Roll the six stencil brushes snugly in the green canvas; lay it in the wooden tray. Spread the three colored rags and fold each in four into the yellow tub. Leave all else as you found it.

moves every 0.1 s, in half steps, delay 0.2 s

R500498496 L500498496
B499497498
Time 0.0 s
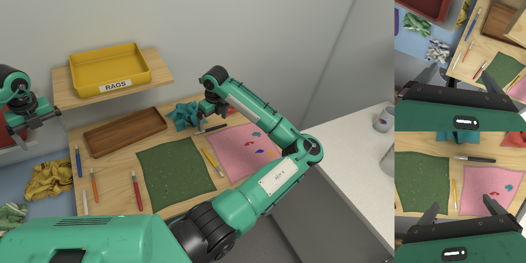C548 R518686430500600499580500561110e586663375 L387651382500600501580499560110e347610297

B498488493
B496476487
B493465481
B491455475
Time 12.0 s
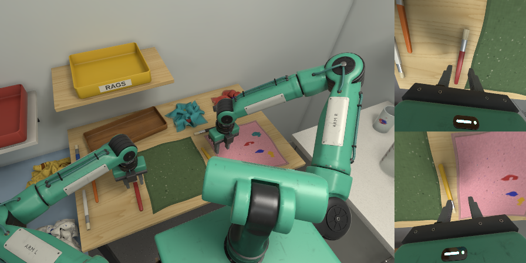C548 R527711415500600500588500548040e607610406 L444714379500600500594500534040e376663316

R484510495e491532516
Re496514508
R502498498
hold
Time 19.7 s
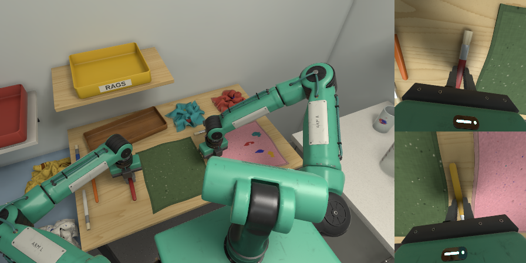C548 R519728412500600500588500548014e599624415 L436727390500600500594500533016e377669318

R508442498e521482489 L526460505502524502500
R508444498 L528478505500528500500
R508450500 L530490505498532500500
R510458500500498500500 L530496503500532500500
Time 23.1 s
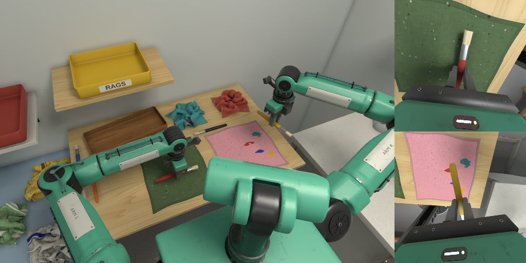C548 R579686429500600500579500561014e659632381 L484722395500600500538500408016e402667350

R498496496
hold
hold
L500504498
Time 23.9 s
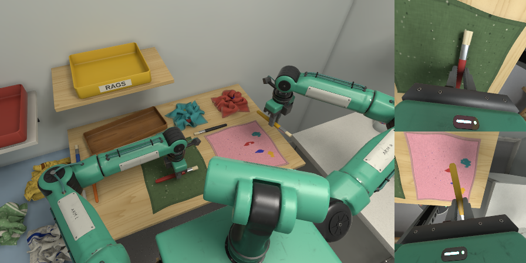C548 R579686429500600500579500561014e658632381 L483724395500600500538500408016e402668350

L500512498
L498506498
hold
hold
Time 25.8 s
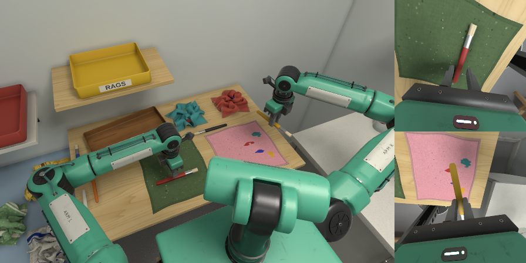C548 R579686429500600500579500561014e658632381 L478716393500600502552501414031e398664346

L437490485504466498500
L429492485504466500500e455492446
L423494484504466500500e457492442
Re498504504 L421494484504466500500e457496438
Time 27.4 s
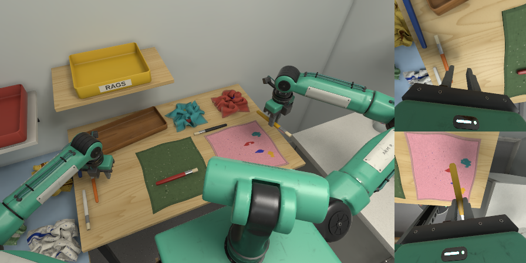C548 R578686429500600500579500561014e659633381 L411712386495599513600505500031e369662298

L424512540516474499500
L420516550516474501500
L425518554514476501500
L433518553512478501500e505506522
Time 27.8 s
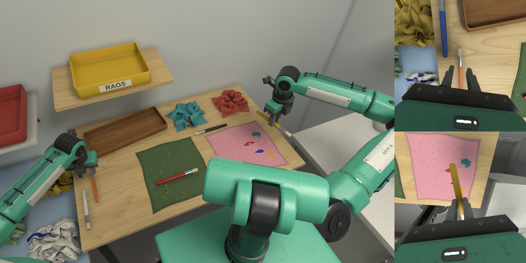C548 R578686429500600500579500561014e659633381 L395714394493597521598503522031e368663294

L448514545510482502500
L465506530508488500500
L483502515506494500500
hold
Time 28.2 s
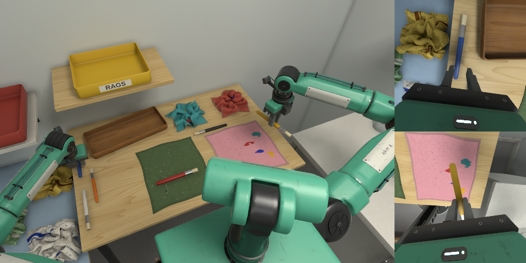C548 R578686429500600500579500561014e659633381 L382718404489596527593500536031e369665297

hold
hold
hold
L500498498
hold
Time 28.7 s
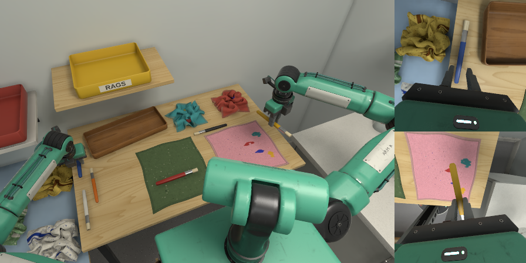C548 R578686429500600500579500561014e659633381 L380718406488595529593500538031e369665298

R504498498
R508498498500502500500
R514498497500504500500
R522498497500504500500e509502490
R528498499500504500500e511498485
R530498499500506500500e513502483
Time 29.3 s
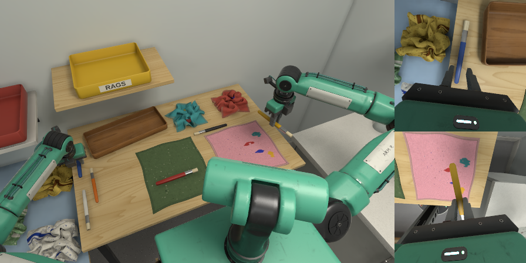C548 R580686429500600500580500560014e660634380 L380718406488595529593500538031e369665298

R534500496500506500500e515508481
R536502496500506500500e517512479
R538504494500508500500e517516479
R540506492500508498500e517518479
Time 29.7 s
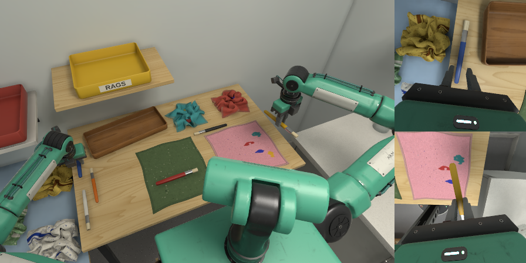C548 R586686429500600500582500557014e663635376 L380718406488595529593500538031e369665298

R540508492500506498500e519520477
R536512492500506500500e519524477
R534514490500506500500e517528479
R529518489500504498500e513528483
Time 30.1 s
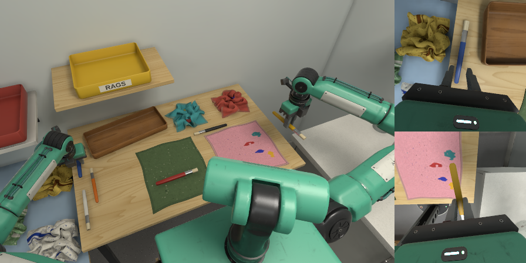C548 R595688428500600500585500552014e668641370 L380718406488595529593500538031e369665298

R523522489500504498500e511528485
R517524489e509528488
R511524489500500500500e506526492
R504526490500498500500e504508494
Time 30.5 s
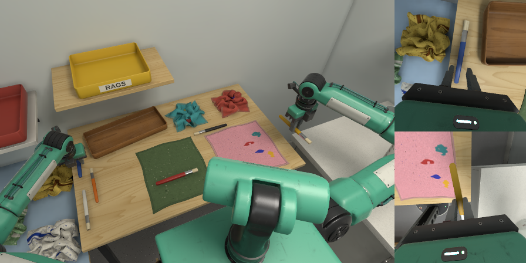C548 R601692426500600500587500549014e671649366 L380718406488595529593500538031e369665298

R500522490500498500500e502504498
R500512492500498500500e498538504 Le500494504
R498508494500498500500e495560512
R490516495500496500500e487564519
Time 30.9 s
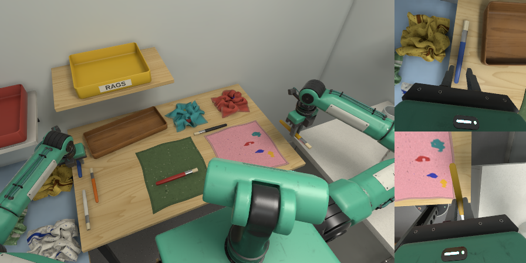C548 R602698425500600500587500550014e672654365 L380718406488595529593500538031e369665298

R476524493500490500500e481574525
R464526494500486500500e476570531
R458520496500486500500e470558538
R456514498502486500500e472546535
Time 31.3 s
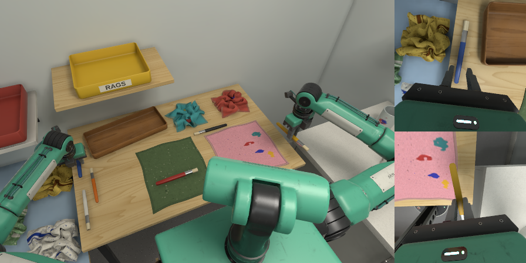C548 R599701425500600500585500553014e670666368 L380718406488595529593500538031e369665298

R454510498502486500500e470536538
R452506498500484500500e466528542
R452500500500484500500e466522542
R454498500500484502500e464518540
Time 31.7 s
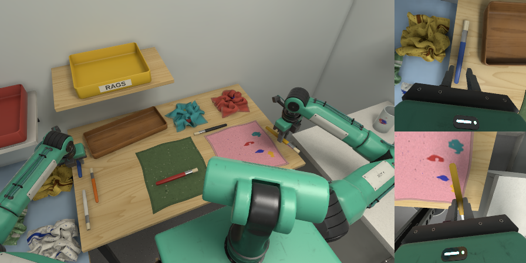C548 R589705425500600500578500562014e664676375 L380718406488595529593500538031e369665298

R458498500500486502500e468512536
R462496500500488500500e472504533
R464492498500488500500e470502534
R468492498500488500500e471504529
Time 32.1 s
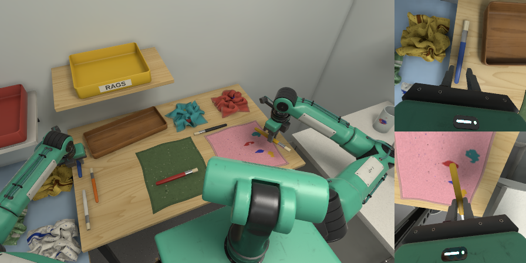C548 R579706425500600500571500571014e658679383 L380718406488595529593500538031e369665298

R472494497500490500500e475502525
R476492499500492502500e479498521
R482492499500492502500e483498517
R488494499e487500513
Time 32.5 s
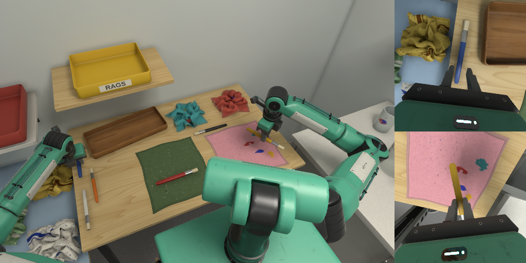C548 R572704425500600500564500577014e653679389 L380718406488595529593500538031e369665298

R494496496500498500500e490500508
R498498496e496500504
R500498498
hold
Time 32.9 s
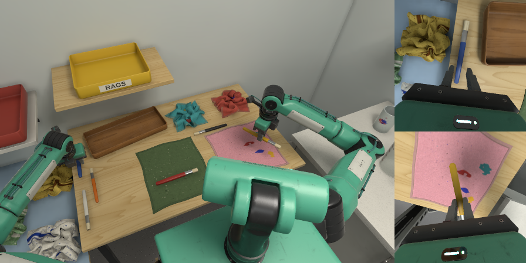C548 R569703425500600500561500579014e650679391 L380718406488595529593500538031e369665298

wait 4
R502498498
hold
hold
R498498498502498500500
R478498491502492500500e481500517 L500500500
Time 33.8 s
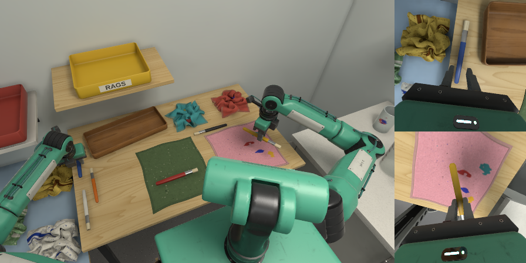C548 R569703425500600500561501579014e651679391 L380718406488595529593500538031e369665298

R453500484500484500500e468494532 L498502504
R429502477500474500500e454486544 L496504506
R413502472500468500500e443480553 L494506508
R406504469500468500500e431468557 L494506508
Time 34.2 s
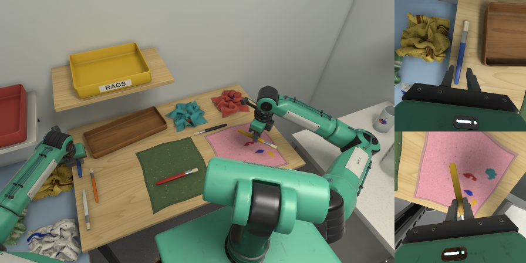C548 R562704423500600500554500584014e648678395 L380719406488595529593500538031e370665298

R406506467500468500500e427466556 L496506506498498500500
R406506467500466502500e420484550 L496504506
R408508468500466502500e418494544 L496504508
R410512468500466500500e414488542 L498506508
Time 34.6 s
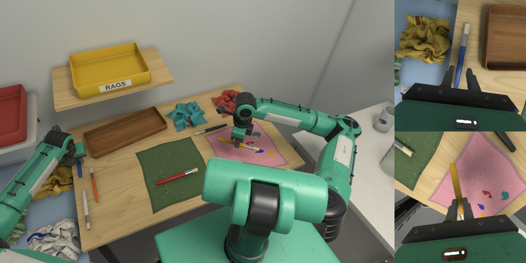C548 R542705417501600500532499595014e634672406 L379720409488595528592500539031e370666300

R408514468500466500500e410494539 L498508506
R410514468500466502500 L496508506
R412514468500466502500 L496506506
R412516466500468500500 L498506506
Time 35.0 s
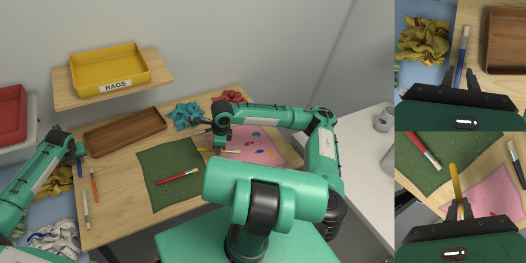C548 R522708411501600500506500600014e615670415 L378722411488595528592500538031e371666302

R410516468500468500500 L498506506
R412520468500468500500 L498506508
R416524468500472502500 L498508506
R423528472500476502500 L500506504
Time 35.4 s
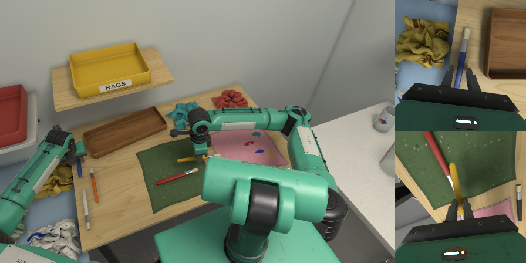C548 R502712404501600500482500598014e595673420 L377724412488595528592500539031e371667304

R431530473500478502500 L500506504
R447524479502484502500 L500504504
R463516484500490502500 L502502502
R484508493500494500500
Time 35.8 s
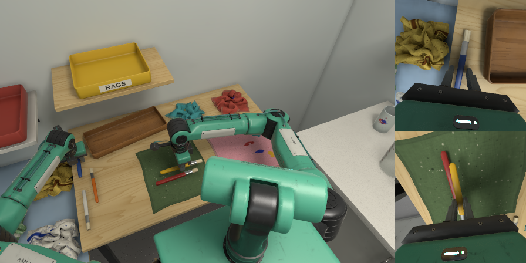C548 R486718398501600500464500593014e577676420 L376726414488595528592500539031e372668305

R498502496
hold
L502498500
hold
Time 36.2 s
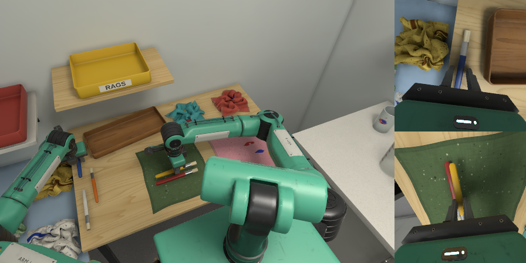C548 R482720397501600500461500592014e571678419 L376727414488595528592500539031e372668306

hold
R504498502
L506496500
hold
hold
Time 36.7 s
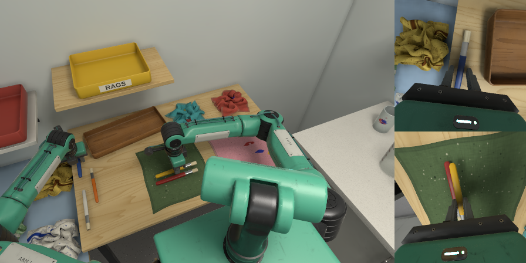C548 R482720397501600500461500592014e571678419 L376727414488595528592500539031e372668306

L502498498
hold
R504500500 L502498498500500502469
R504504500
R502508500500502502500e502500500 L504496500500500500500
R502508502
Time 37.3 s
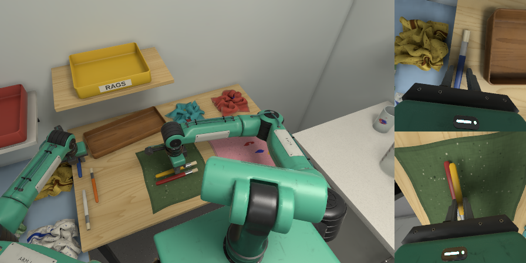C548 R482720397501600500461500592014e571678419 L376727414488595528592500539030e372669306

R502508502
R502510500 L502498498
R502506500
R502502500
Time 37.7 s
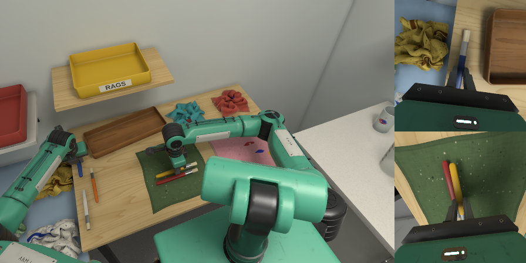C548 R482722398500600500462500592014e572678419 L377727414488595528592500539015e372668306

hold
hold
hold
R502498500500500500510
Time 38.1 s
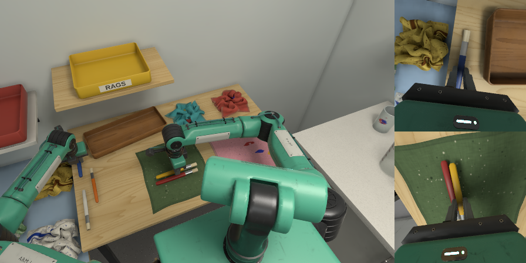C548 R482724398500600500462500592014e572679419 L377727414488595528592500539015e372668306

R502498500500500500508
hold
hold
hold
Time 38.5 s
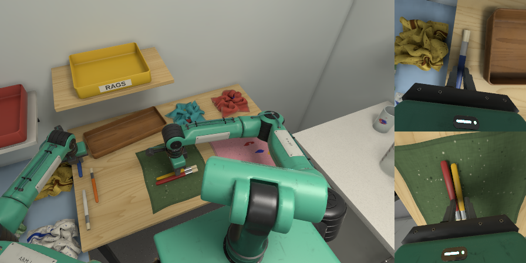C548 R482724398500600500462500592022e572679419 L377727414488595528592500539015e372668306

hold
R504484498500500500505 L509482486
R506470500 L518466467
R508466500 L529456444502500500500
R512470501 L541458430
R516478505 L552462421
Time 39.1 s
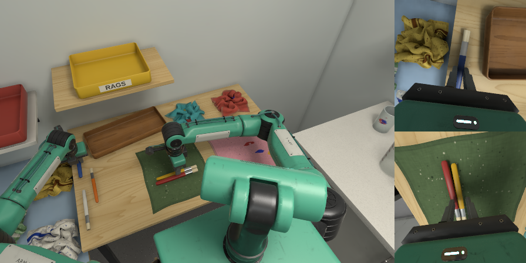C548 R482721398500600500462500592027e572677420 L378724411488595528592500539015e371667303

R523486511 L560470423
R529490519 L559478437498504500500e492486462
R535492522 L552484455498512500500
R539492526 L549490472498520498500
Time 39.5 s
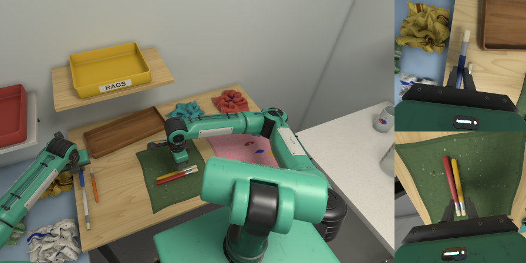C548 R485716399500600500462500592027e575675420 L388716395488595529592500539015e368665290

R541494528 L545492482500528498500
R546494532 L545494488500532500500
R550494536 L548494490500534500500
R550494538 L550494494500534500500
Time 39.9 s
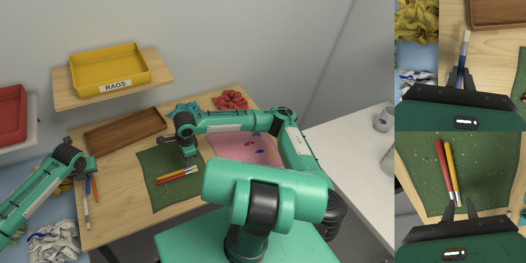C548 R493715405500600500462500592027e584674421 L398714388492595530597500525015e367663285

R550496538 L550494498500534500500
R548496540e550488496 L550494500500534500500
R548496540 L552494501500532500500
R544496540 L554494503500532500500
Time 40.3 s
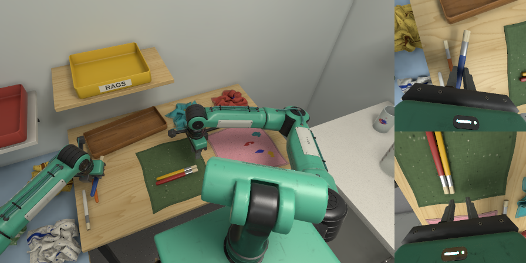C548 R503714413500600500462500592027e595673420 L408713387500595531600500500015e367664286

R542498540 L556496505500534500500e506500532
R536498538 L556496507500532498500e506496534
R532498534 L559496509500532498500
R526500533 L561498509500534500500
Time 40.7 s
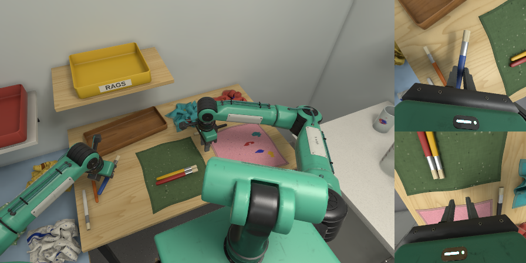C548 R513713422500600500462500592027e605671418 L420712388507595530597500475015e368664291

R520500535 L561496509500532500500
R516500537 L563498509500532500500
R514502537 L565498509502532500500
R512504539 L567500511502534500500
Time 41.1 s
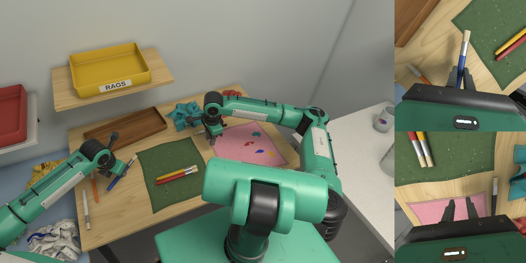C548 R518714430500600500462500592027e609671417 L432712390515595527588500452015e370664300

R510504544 L571500511500534500500
R506506548 L577504514500532500500e525502563
R504508548 L581508518500532500500
R502508548 L585510520500532500500
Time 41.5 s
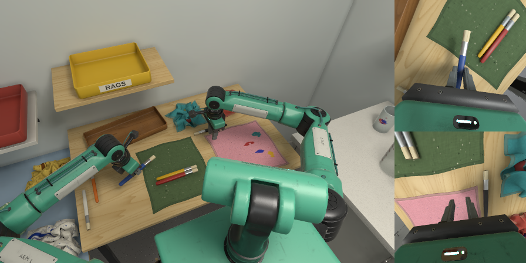C548 R520715439500600500462500592027e610671417 L447712393521595523573500432015e374666310

R500508550 L589514520500532500500
R498508548 L585514520500532498500
R496508542 L579512518502528498500
R496506532 L563510515502522500500e541508552
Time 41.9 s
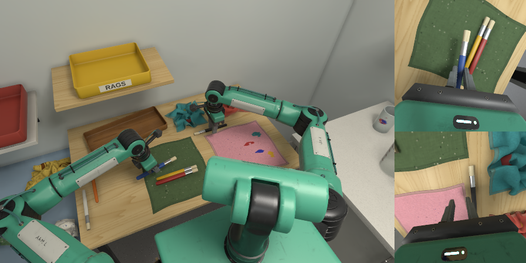C548 R521717451500600500462500592027e608671418 L465715397525595517555500416015e381668326

R497502522 L545508510500516500500e530498539
L524502503e517500521
R498498500 L506498500
hold
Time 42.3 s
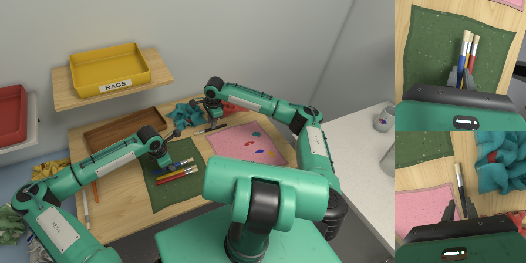C548 R520719459500600500462500592027e604671419 L479718401528595512539500408015e390669337

hold
L500498498
hold
hold
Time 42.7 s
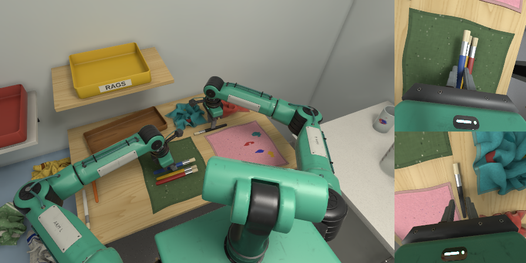C548 R520719459500600500462500592027e604671419 L480718401529595512539500408015e390669338

R498498496 L498498496
hold
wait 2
R498504498 L500502500
R496512498 L500506500
